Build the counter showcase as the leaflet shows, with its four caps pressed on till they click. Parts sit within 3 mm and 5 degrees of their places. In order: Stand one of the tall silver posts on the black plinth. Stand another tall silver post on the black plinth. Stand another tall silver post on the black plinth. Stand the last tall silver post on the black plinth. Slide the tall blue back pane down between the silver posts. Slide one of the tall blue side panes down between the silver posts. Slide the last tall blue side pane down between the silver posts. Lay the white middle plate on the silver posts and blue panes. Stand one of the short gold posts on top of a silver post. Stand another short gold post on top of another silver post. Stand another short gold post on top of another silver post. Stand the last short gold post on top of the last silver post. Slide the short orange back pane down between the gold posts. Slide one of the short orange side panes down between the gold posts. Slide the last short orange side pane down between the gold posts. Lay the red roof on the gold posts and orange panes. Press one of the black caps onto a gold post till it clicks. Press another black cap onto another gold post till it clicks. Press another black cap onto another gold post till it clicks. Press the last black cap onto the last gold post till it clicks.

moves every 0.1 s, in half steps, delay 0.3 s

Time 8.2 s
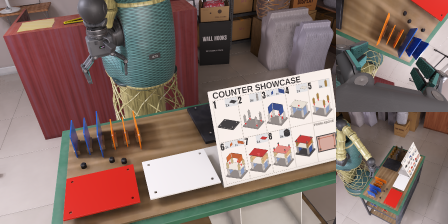C534 R437610471500600500409500459112e444489572

hold
R500496500
R500484500e500484500
R500468500e500468498
R502456500e500458500
R502448500e499458506
R500452500e499460504
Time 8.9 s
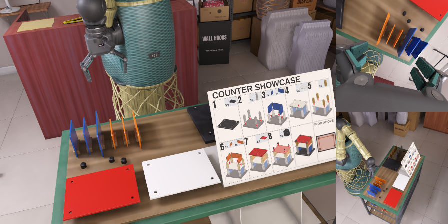C534 R437608471500600500409500459112e444488572

R500460502e500460500
R500460502e500460500
R500460500e500460500
R500460500e500460500
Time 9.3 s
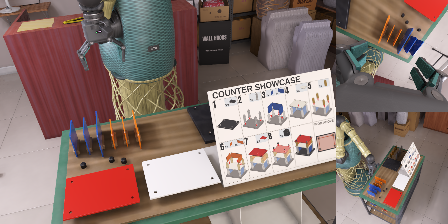C534 R437597471500600500409500459112e444479573

R502462500e500460498
R502460500e500458500
R500464500e501460496
R500476502e501464492
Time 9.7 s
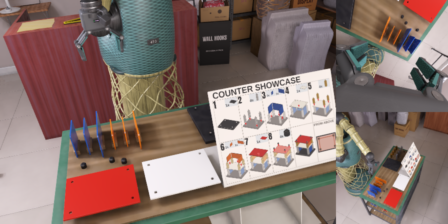C534 R437588471500600500409500459112e444470573

hold
hold
hold
R500496500
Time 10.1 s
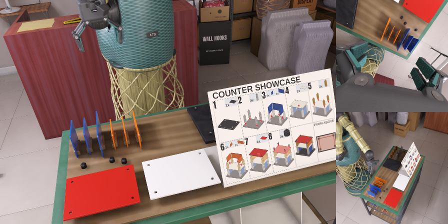C534 R437582471500600500409500459112e444461572

hold
R505500497
R525504486
R547510476
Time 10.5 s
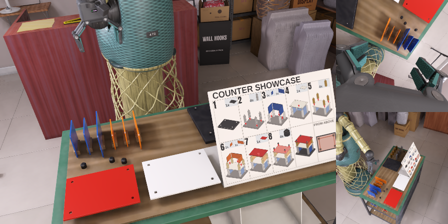C534 R437582471500600500409500459112e444461572

R571518466
R588524463500500500495e524516460
R596528473500502500500e501510460
R598528486500502500491e498508465
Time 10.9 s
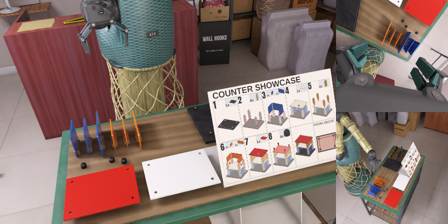C534 R442583468500600500409500459112e447462570

R600530498500502498500e500506469
R602532511500504498493e495506471
R600534520498504498500e494504477
R597534526498504498492e496506475
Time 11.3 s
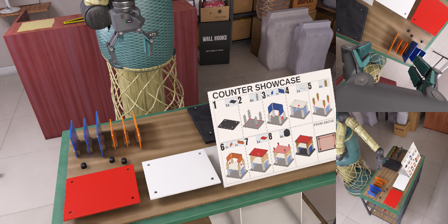C534 R465590462499600501408499460101e450465561

R599534528500504498500e499508471
R598534530500504498493e504512468
R596534530500504498500e508514467
R596532530500504498493e516518468
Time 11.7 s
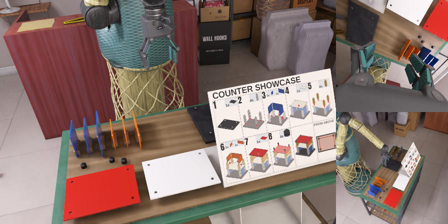C534 R487597467499600500407499463086e451467555

R596534530500504500500e515522460
R599536528500504500493e516524456
R599536528500504498500e520528457
R599534528500504498494e529532463
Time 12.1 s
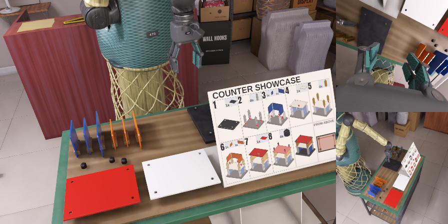C534 R508605473499600500406499466072e455471549

R596534530500504498500e535534464
R596536530500504498493e535536462
R596538530500504498500e534542457
R594540530500504500494e537548456
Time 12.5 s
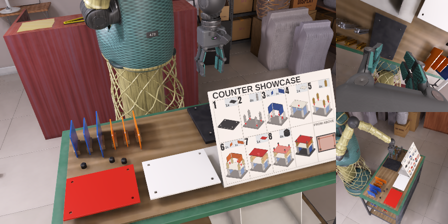C534 R530612480499600500405499469058e461477540

R591544527500504500500e539552456
R587552526500504498496e541558455
R573566522500504498500e538562450
R556574518e534564449
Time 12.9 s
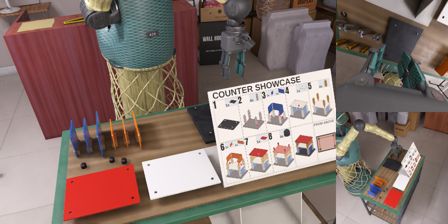C534 R551620486499600500404499473044e470486532

R529568509e520552457
R508552503e511534472
R498526502e504514489
Re500504498
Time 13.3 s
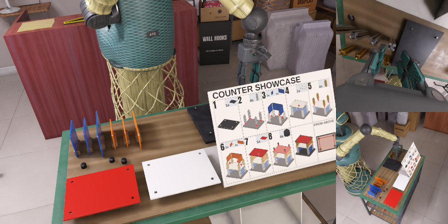C534 R566635490499600501403499475040e479500522

R500500500
hold
R500496500
R500480500
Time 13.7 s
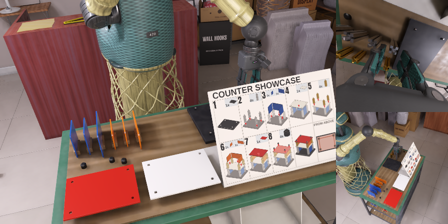C534 R566640490500600500403500475040e480505518

R501468496
R500474490498502500500
R500492488
R501512492498502500500
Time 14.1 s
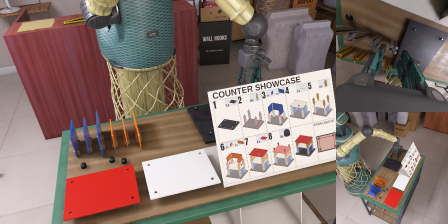C534 R566637490500600500403500475040e480504519

R501526496
R500518500
hold
R498500500
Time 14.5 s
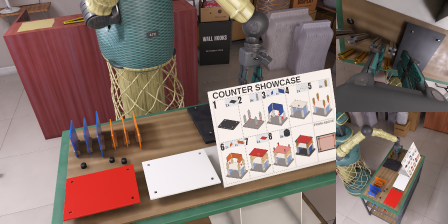C534 R566636488500600499403500476040e479503519

R498500500
R500504500
R500522500
R498542502
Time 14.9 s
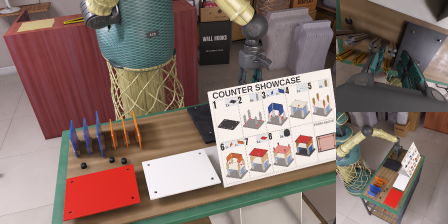C534 R566638488500600499403500476040e480504519

R498560502e511534474
R500566500e504544458
R500558500e506540469
R498544500
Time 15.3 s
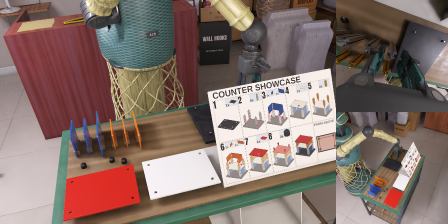C534 R566643488500600499403500476040e482507518

R500520502
R500506502
hold
R500500500500500500473
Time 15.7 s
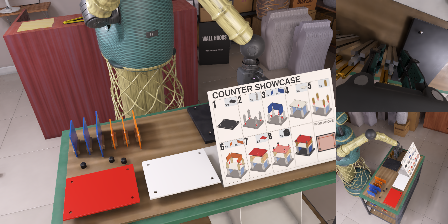C534 R566656488500600499403500476040e484515512

hold
hold
hold
hold
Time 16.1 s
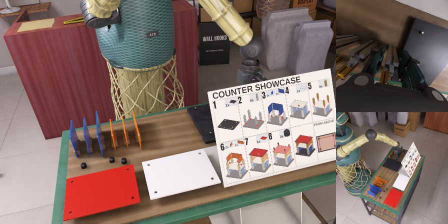C534 R566657488500600499403500476040e484515512

hold
hold
hold
R500494500
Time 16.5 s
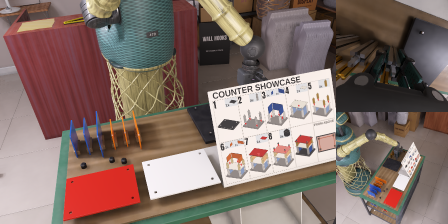C534 R566657488500600499403500476022e484515512

R498478502
R489462504
R464458510
R440464515
R423474520
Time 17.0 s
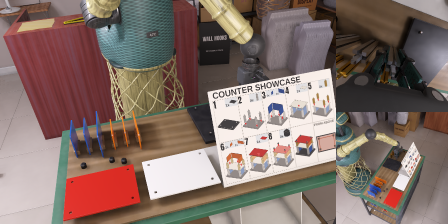C534 R566654488500600499403500476022e484514512

R412480523
R408484526e442452504
R404486527e442454504
R401490529e445456510
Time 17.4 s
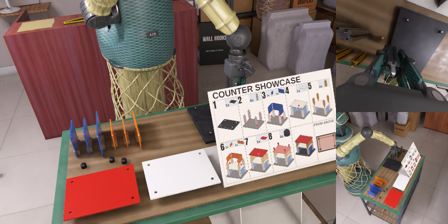C534 R552647492501600499403501476022e475503515

R403492529e449460513
R407496528502498502500e455466514
R416502523e465472512
R445514514e485490503
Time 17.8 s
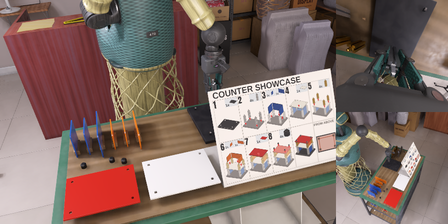C534 R530645498501600499403501476022e463492517

R472520507e502502498
R491514504e506504499
hold
hold
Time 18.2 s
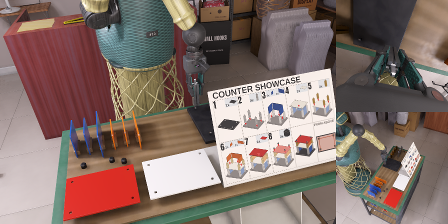C534 R515646502501600500403501475022e455487519

hold
hold
R504504503
R504508503
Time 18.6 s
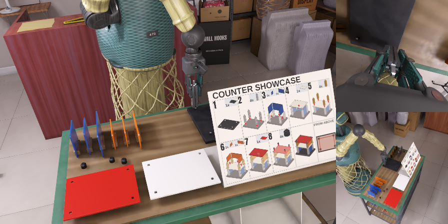C534 R514647503500600500403500475022e456487519

R502510502
R502508500
R500508500
R500508500
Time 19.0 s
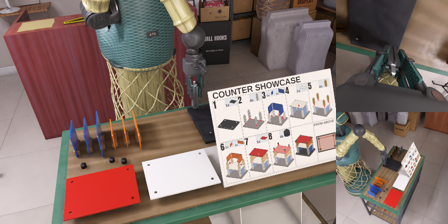C534 R515649503500600500403500475022e457488519

R500508500
R500508500
R500510500
R500508500
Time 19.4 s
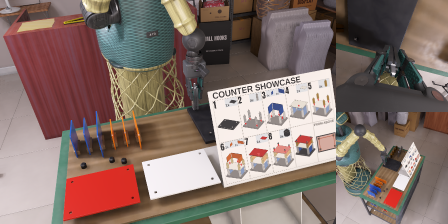C534 R515651503500600500403500475022e459489518

R500504500
hold
hold
R500502500500500500517
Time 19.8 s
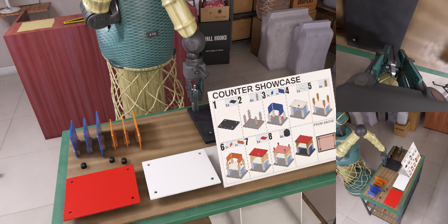C534 R515653503500600500403500475022e461490518

hold
hold
hold
R500494502
R500476502
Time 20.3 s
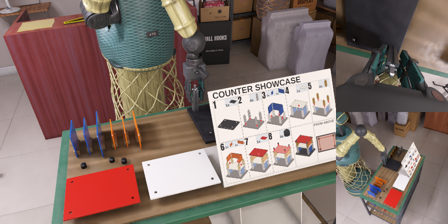C534 R515653503500600500403500475036e461491518

R500456500
R500442500
R500436502e451468513
R502434502e449470513
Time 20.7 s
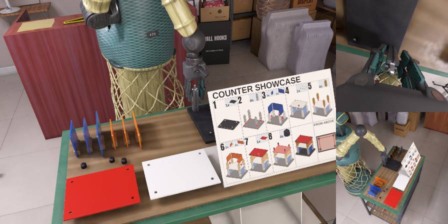C534 R515651503500600500403500475039e459489519

R506438499e457474512
R525448495e476484508
R548460491e502498502
R574482487e531516496
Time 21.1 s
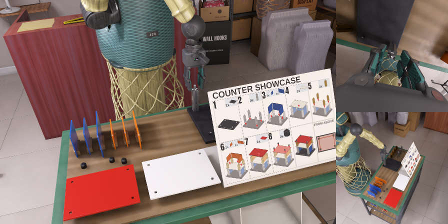C534 R515637503500600500403500475039e449482522

R590498486e553530489
R597508483e561536487
R597508483e563538489
R597510483e563540491
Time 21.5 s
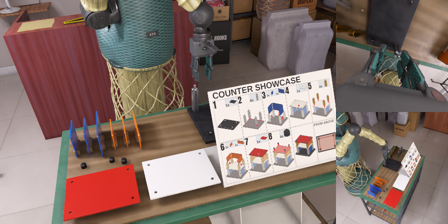C534 R525629501500600500403500475039e449482523

R599510484498500498500e563544491
R599510484e560546493
R597508483e560548495
R595510483e560550495
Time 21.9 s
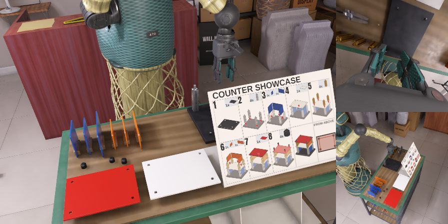C534 R546630497500600500403500475039e463490520

R592512484e560552497
R579514488e547552488
R560518493e527550474
R531524496e515538476
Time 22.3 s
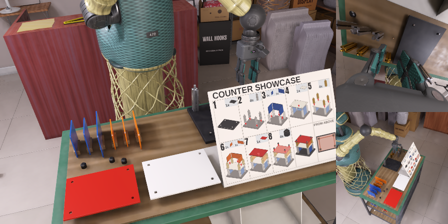C534 R567632494500600500403500475039e477501519

R509526498
R500516500
hold
hold
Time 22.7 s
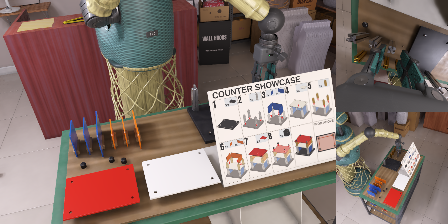C534 R581636492500600499403500476039e485512515

hold
R500500500
R500504500
R500522500
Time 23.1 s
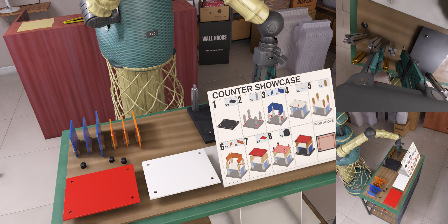C534 R581638492500600499403500476039e485513515

R498542500e502530476
R500560500e503546464
R500566498e511544476
R500558500e515536486
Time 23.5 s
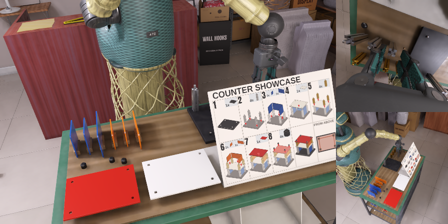C534 R581639492501600499403500476039e486514514

R500542502e507530483
R500522502e500518488
R498508500
hold
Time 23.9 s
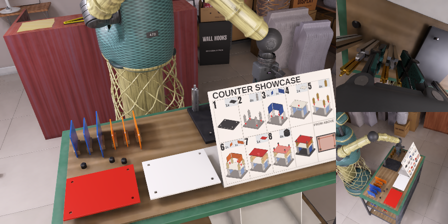C534 R581653491500600499403500476039e488523509

R500496502500500500473
hold
R500500500
hold
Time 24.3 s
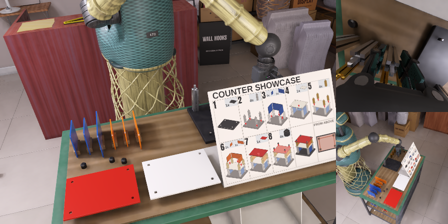C534 R581657491501600499403500476039e488526507

R500496500
R498480498
R491464494
R469460482
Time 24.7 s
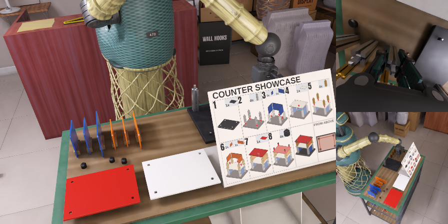C534 R581656492501600499403500476022e488525507

R449466470
R434474459e442470473
R425482456e437474468
R419484453e434474470
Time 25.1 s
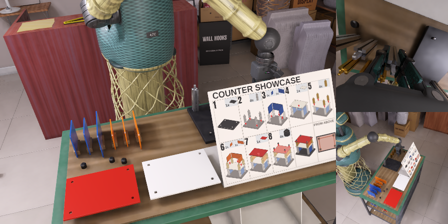C534 R579651491501600499403500476022e484521507

R415486452e434476474
R414490450e432480473
R414492450e432482473
R412492449e429484475
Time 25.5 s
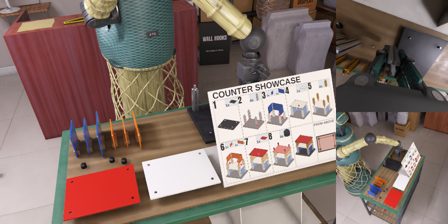C534 R562646480501600499403501475022e470514501

R413494452502498502500
R417498452
R426504458
R451512471
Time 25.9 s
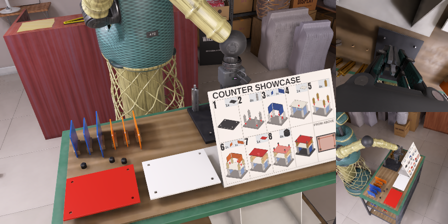C534 R543644469501600499403501475022e455510495

R474518485e484508487
R493514495
R500504500
hold
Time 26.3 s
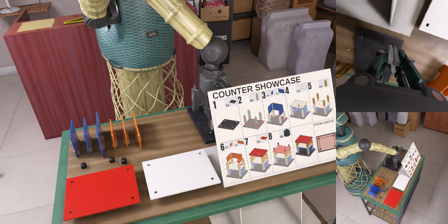C534 R527645460501600500403501474022e443509490

hold
hold
R500500500
R500502500
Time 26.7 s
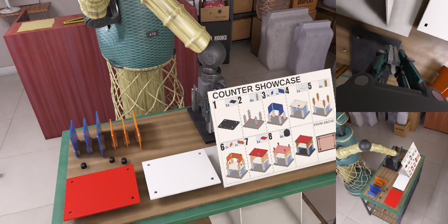C534 R526647459500600500403500474022e443510489

R500506500
R500510498
R498510498
R498508500
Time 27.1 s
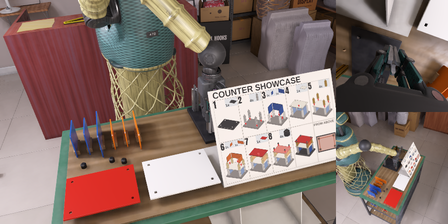C534 R526647459500600500403500475022e443510489

R500508502
R502508502
R500508500
R500508500
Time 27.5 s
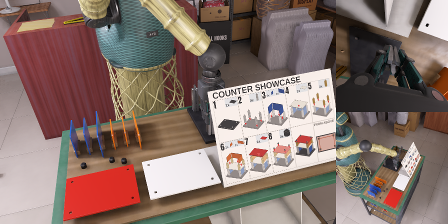C534 R526650459500600500403500475022e444512489

R500508500
R500506500
R500506500
hold
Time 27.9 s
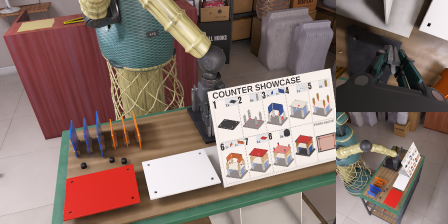C534 R526652459500600500403500475022e445513488

hold
R500500500
hold
hold
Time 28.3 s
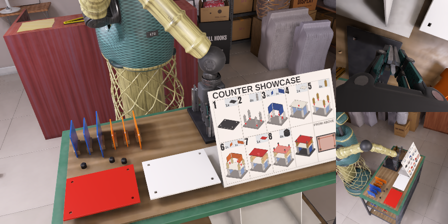C534 R526652459500600500403500475022e445513488

hold
R500498500
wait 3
R500500500500500500517
R500502502
R502506502
